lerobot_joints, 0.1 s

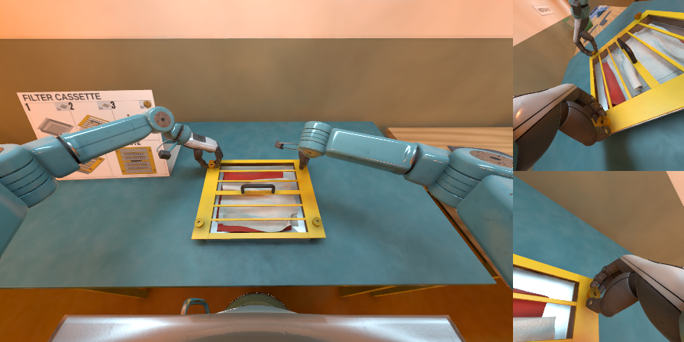R joints 78 32 -86 96 37 -86 93, 562 -170 58, 0 1 -100, 90 -44 0, 17, tips 15 29 124, 24 62 125, 6 61 125. L joints 81 39 -86 75 106 -52 -46, 560 166 57, 0 0 -100, -32 95 0, 17, tips 16 -30 124, 23 -63 126, 7 -60 126. Torso joints 328. Base. Head 0 50. Camera 138 0 520, 64 0 -77, 0 -100 0
{"right_j1.pos": 77.5, "right_j2.pos": 32.3, "right_j3.pos": -86.0, "right_j4.pos": 96.3, "right_j5.pos": 36.7, "right_j6.pos": -86.2, "right_j7.pos": 92.9, "right_grip.pos": 18, "right_thumb_x.pos": 14.9, "right_thumb_y.pos": 29.2, "right_thumb_z.pos": 124.1, "right_index_x.pos": 24.1, "right_index_y.pos": 61.5, "right_index_z.pos": 125.3, "right_middle_x.pos": 6.0, "right_middle_y.pos": 61.3, "right_middle_z.pos": 125.0, "left_j1.pos": 80.7, "left_j2.pos": 38.9, "left_j3.pos": -86.4, "left_j4.pos": 74.6, "left_j5.pos": 105.9, "left_j6.pos": -52.4, "left_j7.pos": -46.3, "left_grip.pos": 17, "left_thumb_x.pos": 15.5, "left_thumb_y.pos": -30.1, "left_thumb_z.pos": 123.8, "left_index_x.pos": 23.5, "left_index_y.pos": -62.8, "left_index_z.pos": 125.8, "left_middle_x.pos": 6.6, "left_middle_y.pos": -60.4, "left_middle_z.pos": 125.5, "t1.pos": 328.4, "forward.pos": 0.0, "left.pos": 0.0, "turn_left.pos": 0.0, "pan.pos": 0.0, "tilt.pos": 49.9}

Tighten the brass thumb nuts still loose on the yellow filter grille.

{"right_j1.pos": 76.5, "right_j2.pos": 24.8, "right_j3.pos": -83.5, "right_j4.pos": 88.8, "right_j5.pos": 37.1, "right_j6.pos": -100.4, "right_j7.pos": 108.3, "right_grip.pos": 2, "right_thumb_x.pos": 17.0, "right_thumb_y.pos": 48.5, "right_thumb_z.pos": 118.2, "right_index_x.pos": 22.3, "right_index_y.pos": 52.2, "right_index_z.pos": 122.3, "right_middle_x.pos": 5.7, "right_middle_y.pos": 52.6, "right_middle_z.pos": 121.4, "left_j1.pos": 80.0, "left_j2.pos": 31.2, "left_j3.pos": -81.9, "left_j4.pos": 59.5, "left_j5.pos": 113.8, "left_j6.pos": -69.4, "left_j7.pos": -74.4, "left_grip.pos": 2, "left_thumb_x.pos": 15.4, "left_thumb_y.pos": -49.1, "left_thumb_z.pos": 117.8, "left_index_x.pos": 22.5, "left_index_y.pos": -50.7, "left_index_z.pos": 121.8, "left_middle_x.pos": 6.1, "left_middle_y.pos": -51.6, "left_middle_z.pos": 121.9, "t1.pos": 328.0, "forward.pos": 0.0, "left.pos": 0.0, "turn_left.pos": 0.0, "pan.pos": -0.1, "tilt.pos": 49.9}
